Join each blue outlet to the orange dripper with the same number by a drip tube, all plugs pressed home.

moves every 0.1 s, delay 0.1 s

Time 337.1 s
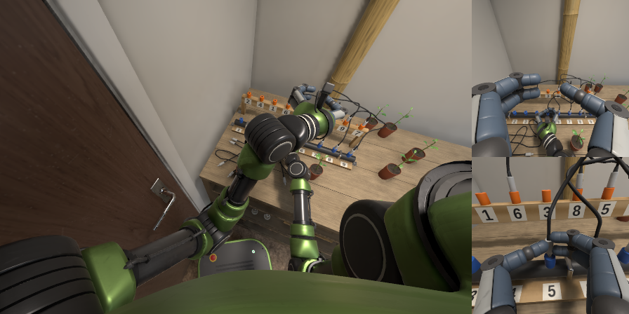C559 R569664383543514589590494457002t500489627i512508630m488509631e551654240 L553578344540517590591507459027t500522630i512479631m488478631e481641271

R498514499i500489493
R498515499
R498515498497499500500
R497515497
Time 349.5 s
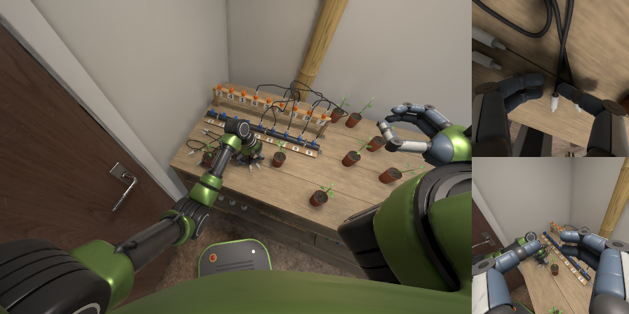C559 R578570316440517578580500561027t500477629i512521630m488522631e598641271 L514686353492599491600509504019t500518629i512482630m488482630e463642281

L505501496t500502501
L506501494t500503502
L506501491
L503501487t500504503
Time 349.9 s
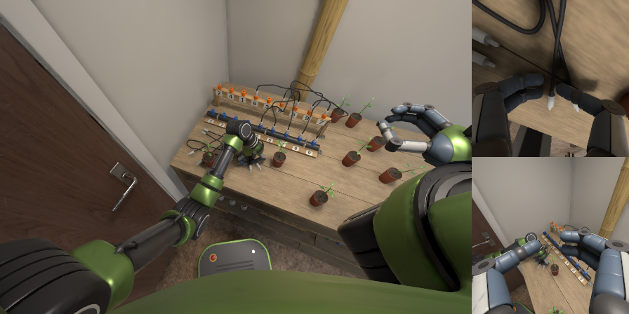C559 R578570316440517578580500561027t500477629i512521630m488522631e598641271 L516686352492599491600509504017t500517628i512482630m488482630e464642280

L501501485t500505503
L499502485
L498506489t500505503
L498510493
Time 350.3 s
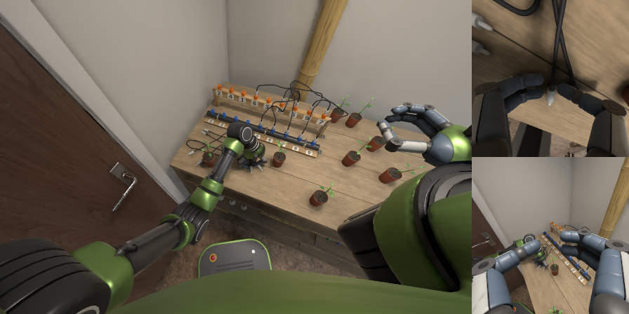C559 R578570316440517578580500561027t500477629i512521630m488522631e598641271 L516686348492599492600508504019t500518629i512482630m488482630e463644277

hold
L498510495t500505504
hold
Lt500507505
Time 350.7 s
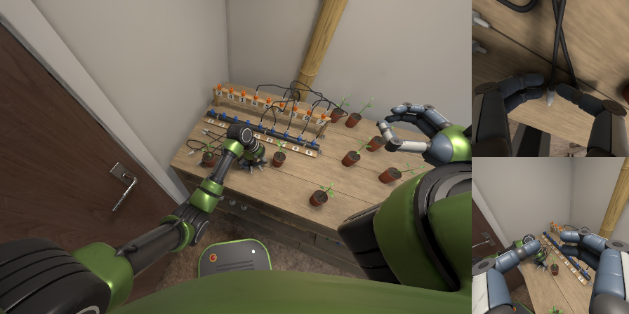C559 R578570316440517578580500561027t500477629i512521630m488522631e597641271 L517686348493599492600507504018t500517627i512482630m488482630e463644277

Lt500507506
L497508495t500508506
L497502495
L497497495t500509507
L498497493
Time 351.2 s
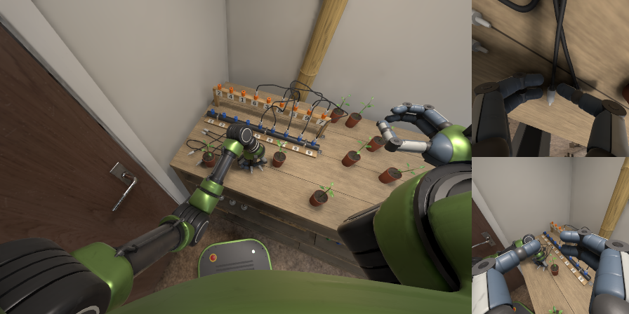C559 R578570316440517578580500561027t500477629i512521630m488522631e597641271 L517686348493599492600508504019t500518629i512482630m488482630e463644277

L499498491
L500500490
L500502491499501500500t500504502
L500508493t500502501
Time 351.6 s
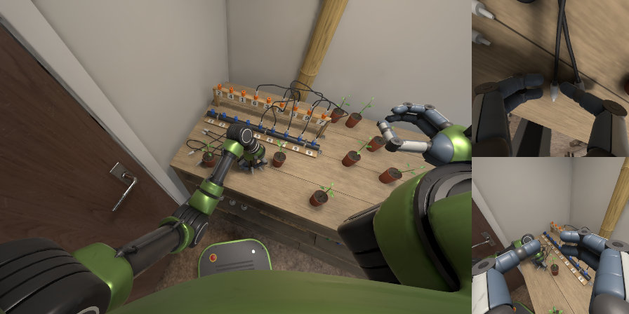C559 R578570316440517578580500561027t500477629i512521630m488522631e598641271 L516684346492599492600508504023t500523633i512482630m488482630e463645275

L499514495t500501500
L499514496t500501500
Lt500502501
L496511496498500502500
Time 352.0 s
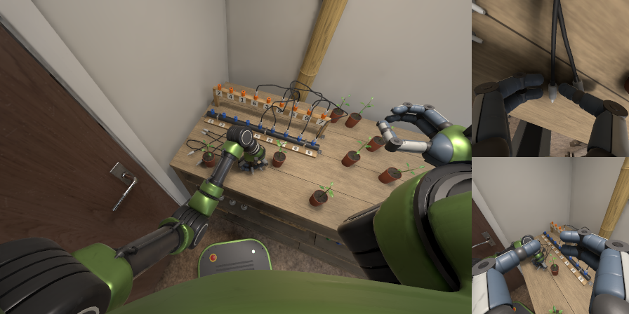C559 R578570316440517578580500561027t500477629i512521630m488522631e597641272 L517686346494599492600507504020t500520629i512482630m488482630e462645275

hold
Lt500503504
Lt500500503i500504500m500504500
Lt500498502i500505500m500505500
Lt500497502i500505500m500505500
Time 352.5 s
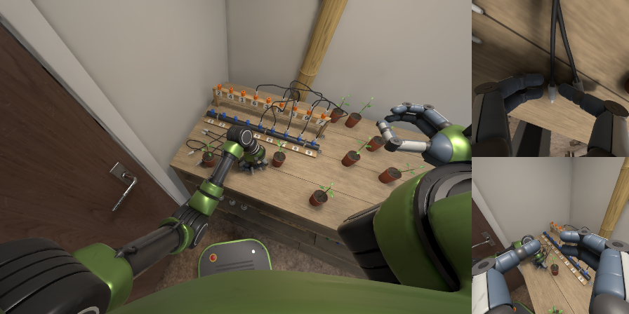C559 R578570316440517578580500561027t500477629i512521630m488522631e597641272 L517686346494599491600507504019t500519628i512483630m488483630e462645275

Li500505500m500505500
Lt500498502
Lt500498502
hold
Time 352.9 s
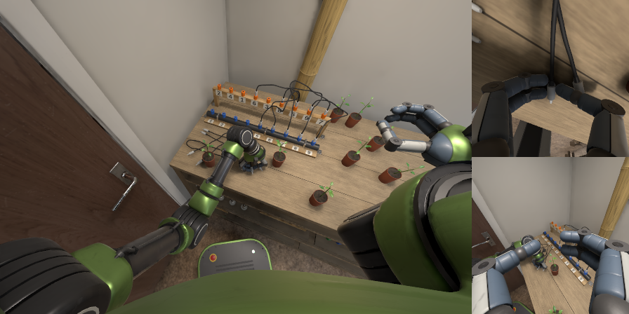C559 R578570316440517578580500561027t500477629i512521630m488522631e597641272 L517686345493599491600507504009t500515627i512489630m488489631e462645275

Lt500502502m500501499
Lt500499501i500503499m500504498
Lt500497500i500504499m500505498
Li500504499m500505498
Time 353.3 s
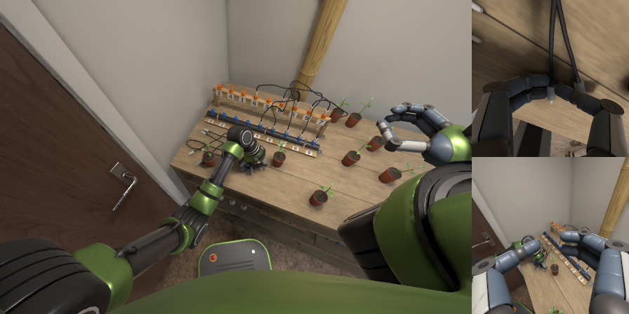C559 R578570316440517578580500561027t500477629i512521630m488522631e597641272 L517686345493599491600507504007t500514626i512490629m488490630e462645275

Lt500498500
hold
hold
L497506497t500495499i500505498m500506497
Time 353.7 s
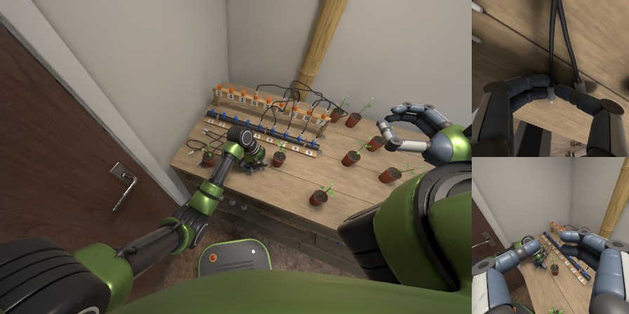C559 R578570316440517578580500561027t500477629i512521630m488522631e597641272 L517687345493599491600508504006t500514626i512491629m488491630e462645275

L497505497t500494498i500506498m500507496
L498502498
L498499498t500494498
L498493498
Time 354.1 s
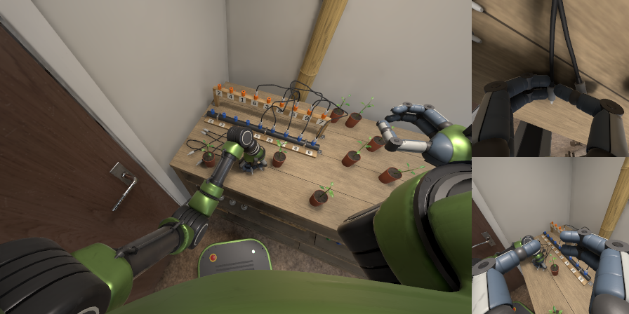C559 R578570316440517578580500561027t500477629i512521630m488522631e597641271 L517687345492599491600508504005t500513625i512492629m488491630e462645275

R498500499 L498486499501501500500
R497501500 L498477502502501499500
R496503501501500501500 L497470505504502499500
R494505503501500502500 L495462508507504499500
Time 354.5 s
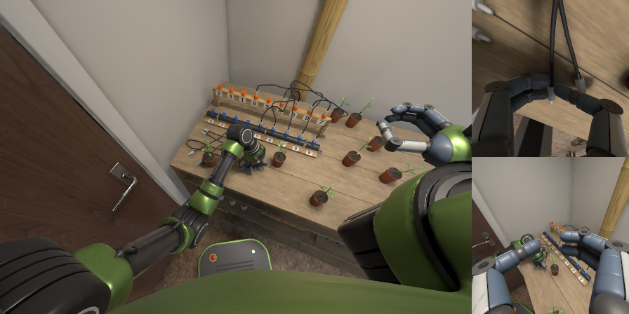C560 R577570316440517578580500561027t500477629i512521630m488522631e597641271 L516683345492599491600508503005t500513626i512492630m488491630e463645275

R492508506501500503500 L492456511510505498500
R489511509501500504500 L490448513513506498500
R487514512501500504500 L488442514516506498500
R484517514501500505500 L488435515519506499500
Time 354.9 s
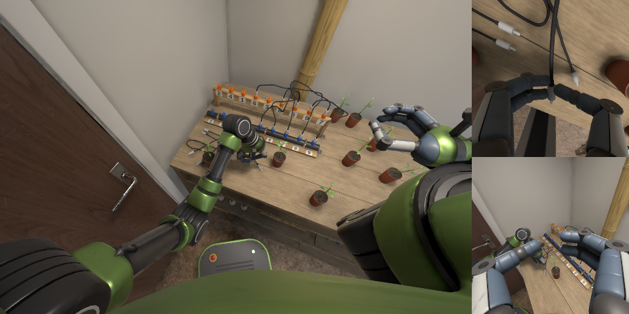C559 R575573319440514579580502561027t500477629i512521630m488522631e592644271 L514668349494600503600506498005t500513626i512492630m488491630e463644277

R482520516501500505500 L488429516521506499500t500493497i500507496m500508496
R479524518500501505500 L489423516524505500500
R476527520500501504500 L490419515525504500500t500494498i500506497m500507497
R473530521500501504500 L492416514526502501500t500495499i500505498m500506497
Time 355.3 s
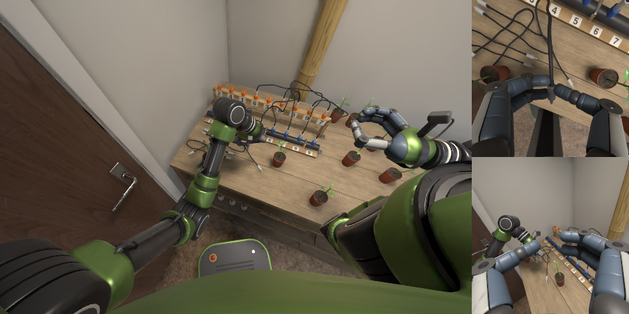C559 R570580325439510579579507561027t500477629i512521630m488522631e580649269 L511643356497596528600505492004t500513626i512492630m488491630e464642281

R471532521500501503500 L495415513526501501500t500494498i500506497m500507496
R470534520499501502500 L499414512526499500500t500493496i500507496m500508495
R469536520499501500500 L503413511526497500500t500492496i500508496
R469537519498501498500 L506412509525496499500m500509495
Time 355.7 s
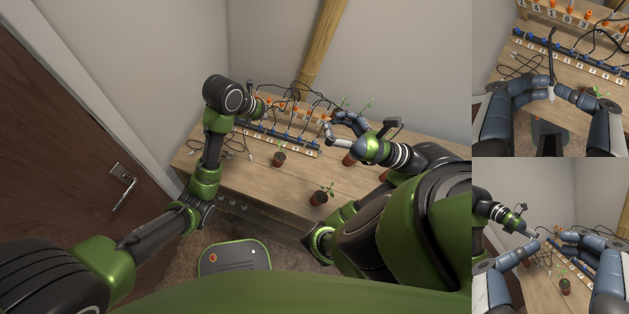C560 R560591333440507579580510560027t500477629i512521630m488522631e564654262 L509613362498582557599508493005t500513627i512492630m488491631e469636288

R469537519 L509413507523495499500
R470536517499500496500 L510415505521495498500
R471535515499500495500 L510420504520495498500
R474532512499499494500 L509427502518495498500
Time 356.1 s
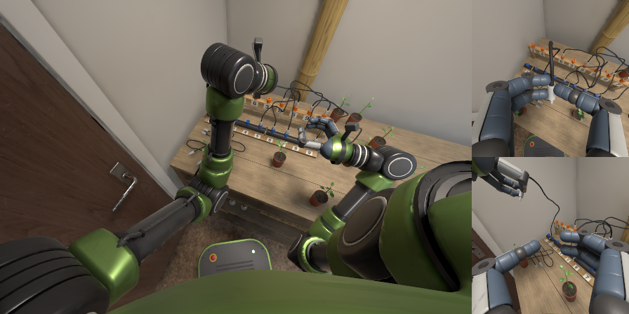C559 R549604340440510580580509559027t500477629i512521630m488522631e554655254 L512582365495563577600507500004t500513627i512492631m488491631e480625296

R476529510499499494500 L508434500516495499500
R479525508500499495500 L506442499514496500500
R481522506500499495500 L504449499513497501500
R483520505500499495500 L502455499512498501500t500495498i500505497m500506497
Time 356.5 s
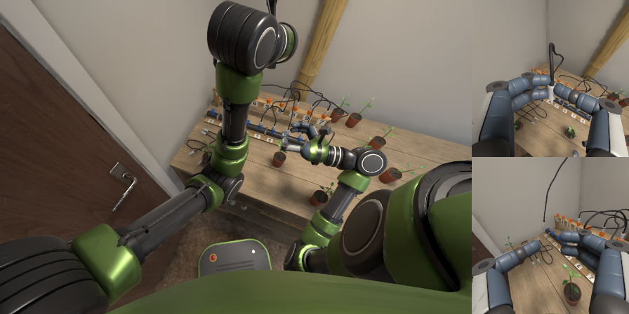C559 R541616345440514579580505560027t500477629i512521630m488522631e550655249 L515558367491547588600505508004t500513627i512492631m488491631e490614300

R485518505500499495500 L501460499511498502500
R489512503 L500473499
L500486499504499501500
hold
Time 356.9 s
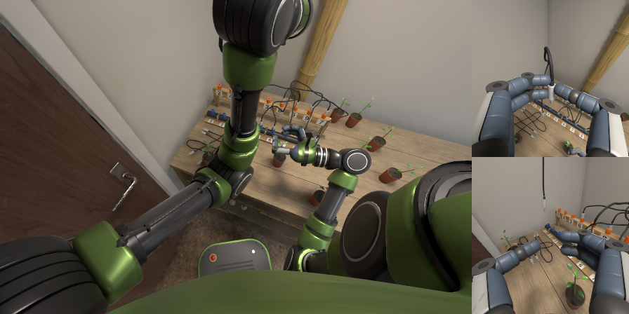C559 R536622347440517578580500560027t500477629i512521630m488522631e549655247 L516543367488535593599506511005t500513627i512492631m488491631e495607301

hold
hold
hold
hold
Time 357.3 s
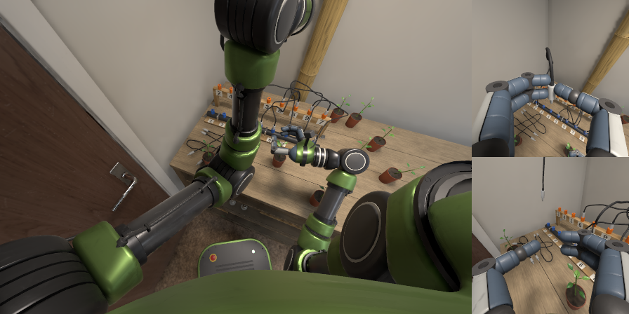C559 R535623347440518578580500560027t500477629i512521630m488522631e549655246 L516542367487534593599506511005t500513627i512492631m488491631e496607301

hold
hold
hold
hold
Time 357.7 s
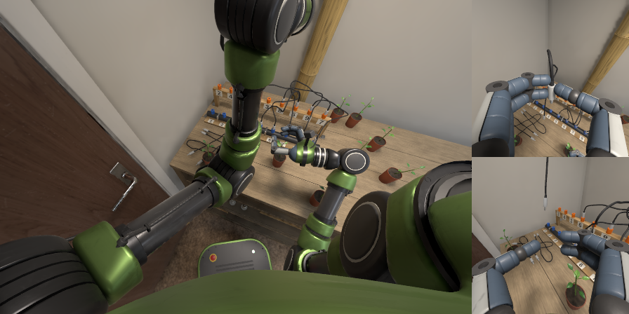C559 R535623347440518578580500560027t500477629i512521630m488522631e549655246 L516542367487534593599506511005t500513627i512492631m488491631e496607301

hold
hold
hold
hold
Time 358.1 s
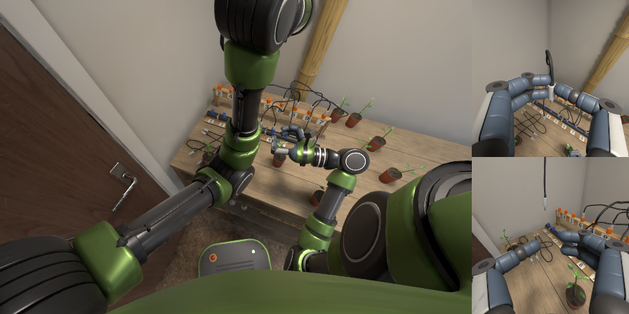C559 R535623347440518578580500560027t500477629i512521630m488522631e549655246 L516542367487534593599506511005t500513627i512492631m488491631e496607301

hold
hold
hold
hold
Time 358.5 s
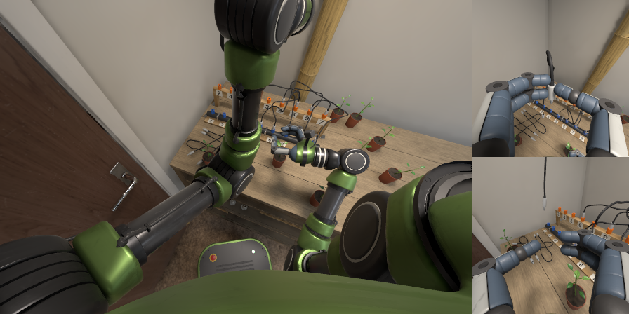C559 R535623347440518578580500560027t500477629i512521630m488522631e549655246 L516542367487534593599506511005t500513627i512492631m488491631e496607301

hold
hold
hold
hold
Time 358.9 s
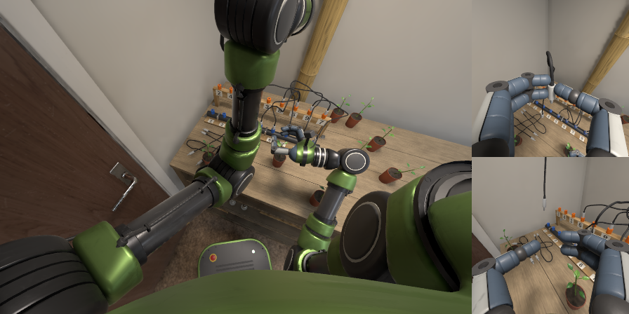C559 R535623347440518578580500560027t500477629i512521630m488522631e549655246 L516542367487534593599506511005t500513627i512492631m488491631e496607301

hold
hold
hold
hold
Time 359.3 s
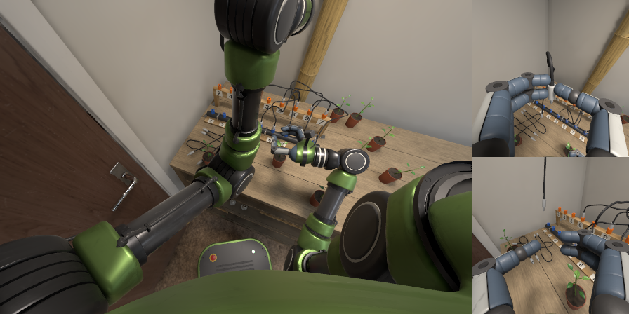C559 R535623347440518578580500560027t500477629i512521630m488522631e549655246 L516542367487534593599506511005t500513627i512492631m488491631e496607301

hold
hold
hold
hold
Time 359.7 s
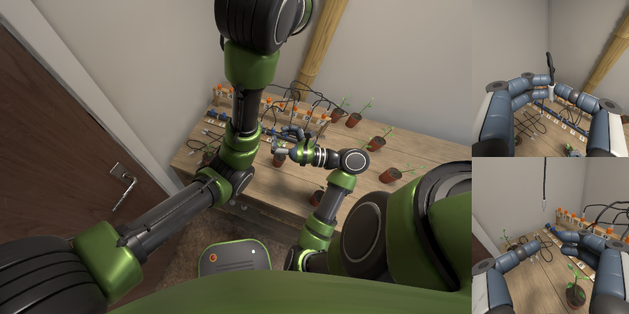C559 R535623347440518578580500560027t500477629i512521630m488522631e549655246 L516542367487534593599506511005t500513627i512492631m488491631e496607301

hold
hold
hold
R472494505497507499500
R446489512494514499500
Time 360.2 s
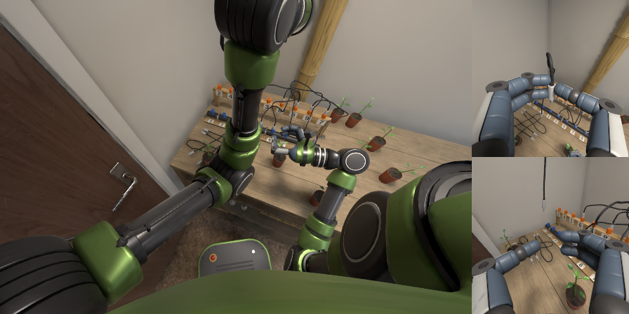C559 R535623347441518579580500560027t500477629i512521630m488522631e549655246 L516542367487534593599506511005t500513627i512492631m488491631e496607301

R433487520491520499500
R439489526491523499500
R452492534491523499500
R463495540492523499500
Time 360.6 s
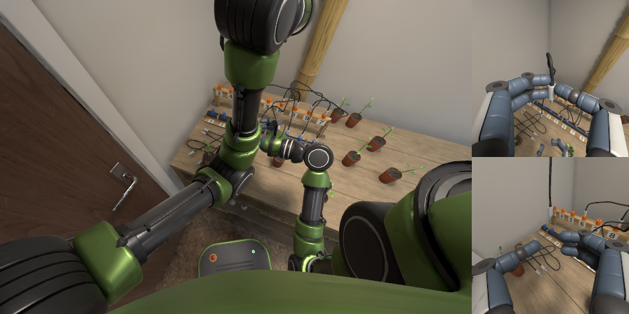C559 R515620356461528588592504539027t500477629i512521630m488522631e552655243 L516542367487534593599506511005t500513627i512492631m488491631e496607301

R474498543492521500500
R482500543493520500500
R488501539495514500500
R491501534497508500500
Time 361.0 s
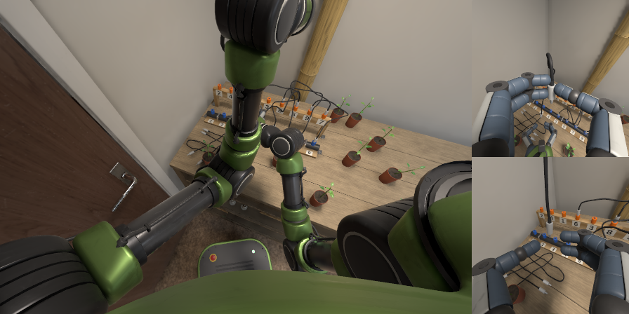C560 R507620371484537591599506515027t500477629i512521630m488522631e551655256 L516542367487534593599506511005t500513627i512492631m488491631e496607301

R494501526
R497501519
R499501511
R499500504
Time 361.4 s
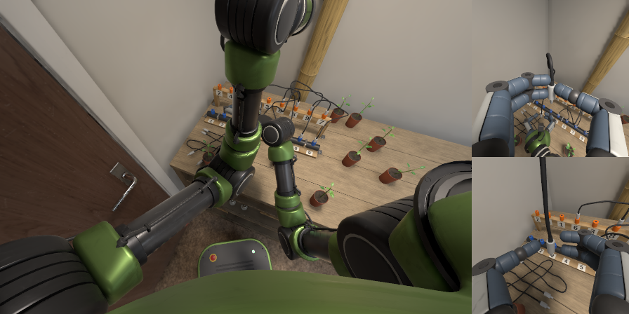C560 R505620381488539591599506510027t500477629i512521630m488522631e548654266 L516542367487534593599506511005t500513627i512492631m488491631e496607301

hold
hold
hold
hold
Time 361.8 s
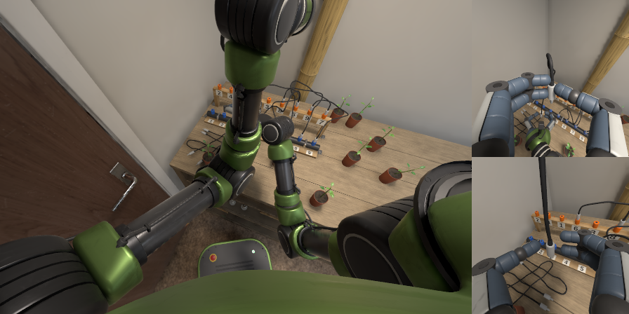C560 R505620381488539591599506510027t500477629i512521630m488522631e548654267 L516542367487534593599506511005t500513627i512492631m488491631e496607301

R499501498500501502500
R498503497499501503500
R498503497499501503500
hold
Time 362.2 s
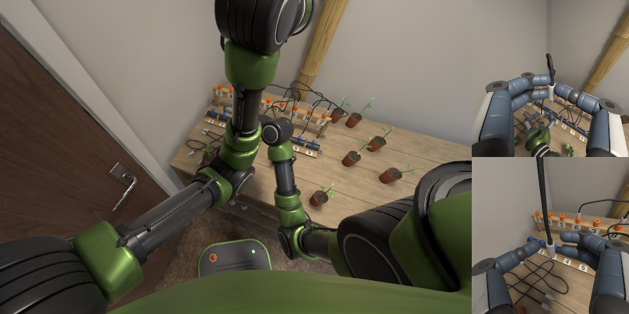C560 R505621381488539591599509509027t500477629i512521630m488522631e548654266 L516542367487534593599506511005t500513627i512492631m488491631e496607301

hold
hold
R500500498502500500500
R500501497504500500500
hold
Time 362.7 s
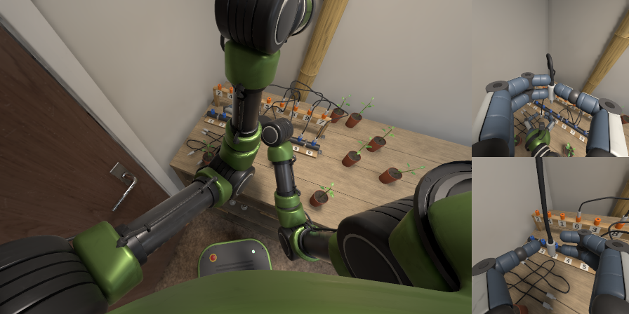C560 R505622381488539591599510509027t500477629i512521630m488522631e548654266 L516542367487534593599506511005t500513627i512492631m488491631e496607301

hold
R499499499501500500500
R499500499
hold
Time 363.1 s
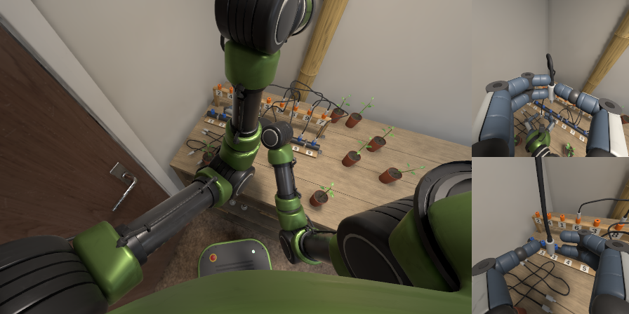C560 R505622381488536593599510509027t500477629i512521630m488522631e549654264 L516542367487534593599506511005t500513627i512492631m488491631e496607301

hold
R499500500501500501500
hold
R498500500501501501500
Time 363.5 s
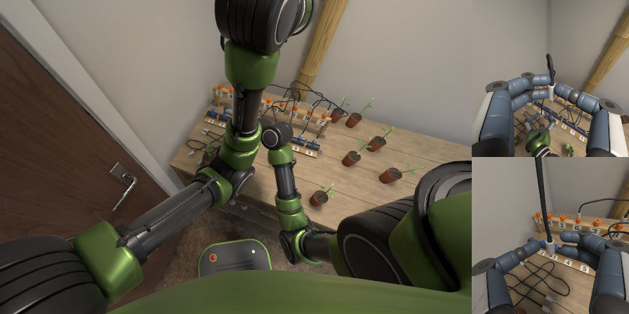C560 R505622381488536593599510509027t500477629i512521630m488522631e549654263 L516542367487534593599506511005t500513627i512492631m488491631e496607301

hold
R499500499
hold
hold
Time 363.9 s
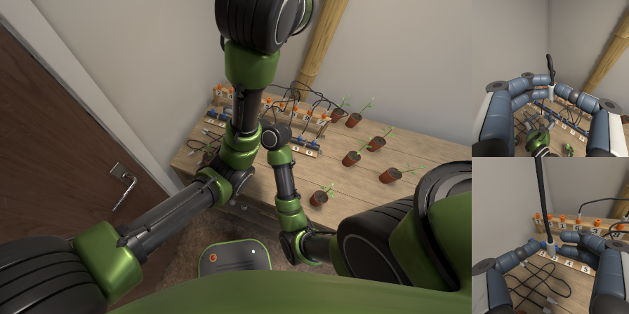C560 R505622381488535593599511509027t500477629i512521630m488522631e549654263 L516542367487534593599506511005t500513627i512492631m488491631e496607301

R499499499t500504500i500496500m500495500
Rt500505500i500495500
Rt500505500m500495500
Rt500505500i500495500m500495500
Rt500505500i500495500m500495500
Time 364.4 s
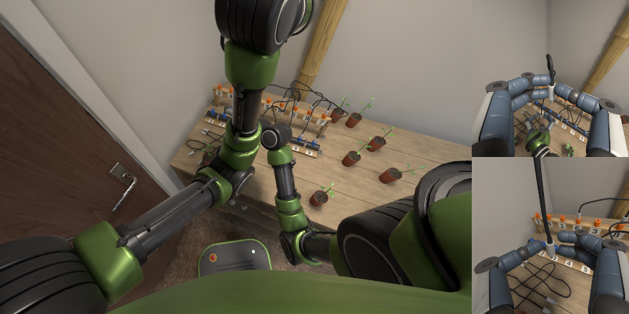C560 R505622381488535593599511508018t500482629i512517630m488517631e549654263 L516542367487534593599506511005t500513627i512492631m488491631e496607301

Rt500505500i500495500m500495500
Rt500504500i500495500m500496500
Rt500502499i500499500m500498499
Rt500504497i500498498m500497497
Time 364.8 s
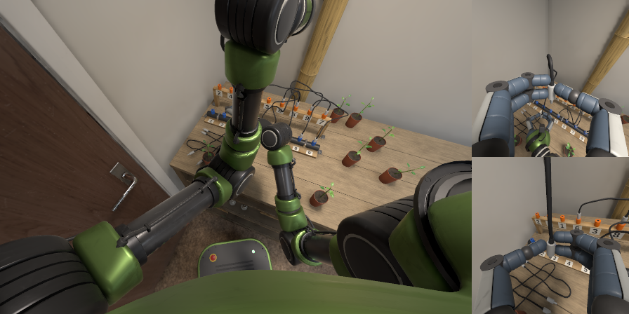C560 R505622381488535593599511508008t500487630i512512631m488512631e549654263 L516542367487534593599506511005t500513627i512492631m488491631e496607301

Rt500506495i500497497m500495496
Rt500505496i500497498
Rt500506497i500496499m500494498
hold
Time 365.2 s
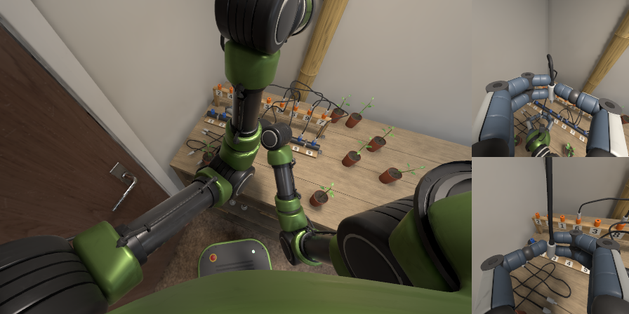C560 R505622381488535593599511508006t500488628i512511629m488512630e549654263 L516542367487534593599506511005t500513627i512492631m488491631e496607301

hold
hold
Rt500504498i500498499m500496498
Rt500498500i500503500m500502499
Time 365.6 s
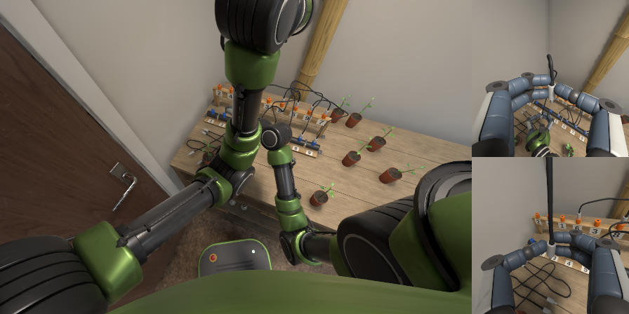C560 R505622381488535593599511508006t500489628i512511630m488512630e549654263 L516542367487534593599506511005t500513627i512492631m488491631e496607301

Rt500491501i500509501m500508500
Rt500489501i500510500m500509500
Ri500508501m500508501
Ri500504500m500504500
